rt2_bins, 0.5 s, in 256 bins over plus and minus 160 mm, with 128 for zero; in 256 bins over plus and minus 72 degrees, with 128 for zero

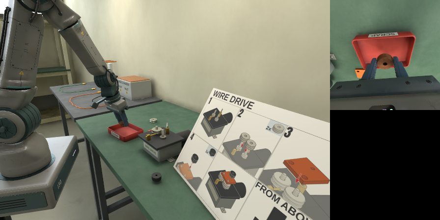R 379 223 914, 24 17 -96, -56 83 0, 39. Camera 419 -656 1256, 17 93 -32, 98 -19 -2

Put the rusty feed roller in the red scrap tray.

0 129 128 96 129 128 128 188
